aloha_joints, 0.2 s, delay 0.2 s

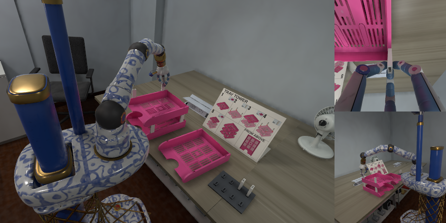R joints -51 56 -5 52 -6 60 -16, 532 476 228, 26 4 -96, 37 92 13, 7, tips 0 -13 146, 11 6 146, -8 4 146. Torso joints 573. Base. Camera -45 -612 822, 41 72 -56, 89 -44 10
[-0.896, 0.983, -0.094, 0.915, -0.112, 1.045, -0.279, 0.05, 0.000, -0.013, 0.146, 0.011, 0.006, 0.146, -0.008, 0.004, 0.146, 0.573, 0.000, 0.000, 0.000]

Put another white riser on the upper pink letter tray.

[-0.896, 0.991, -0.094, 0.918, -0.113, 1.034, -0.277, 0.00, 0.001, -0.008, 0.143, 0.005, -0.001, 0.142, -0.006, 0.002, 0.145, 0.573, 0.000, 0.000, 0.000]
